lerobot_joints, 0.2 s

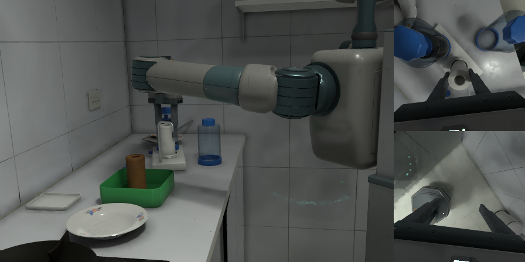R joints 67 75 -45 140 -76 108 -115, 364 -375 159, 0 0 -100, 0 -100 0, 128. L joints 97 30 -95 72 96 -90 158, 729 228 127, 0 0 -100, -90 -44 0, 57. Torso joints 621. Base. Camera -621 963 459, 82 -53 -21, -55 -84 -4
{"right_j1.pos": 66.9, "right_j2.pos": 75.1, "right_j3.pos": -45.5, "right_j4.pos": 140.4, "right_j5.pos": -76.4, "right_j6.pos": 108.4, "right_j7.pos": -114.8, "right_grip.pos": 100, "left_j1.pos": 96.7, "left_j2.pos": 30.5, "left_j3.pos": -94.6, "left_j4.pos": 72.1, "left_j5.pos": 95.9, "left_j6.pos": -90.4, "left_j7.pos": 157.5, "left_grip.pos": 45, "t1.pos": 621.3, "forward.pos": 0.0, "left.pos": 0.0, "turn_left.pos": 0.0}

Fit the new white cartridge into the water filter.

{"right_j1.pos": 67.1, "right_j2.pos": 74.7, "right_j3.pos": -45.5, "right_j4.pos": 140.0, "right_j5.pos": -76.3, "right_j6.pos": 108.7, "right_j7.pos": -114.7, "right_grip.pos": 100, "left_j1.pos": 96.0, "left_j2.pos": 30.5, "left_j3.pos": -94.9, "left_j4.pos": 72.2, "left_j5.pos": 95.5, "left_j6.pos": -89.7, "left_j7.pos": 157.6, "left_grip.pos": 37, "t1.pos": 620.1, "forward.pos": 0.0, "left.pos": 0.0, "turn_left.pos": 0.0}
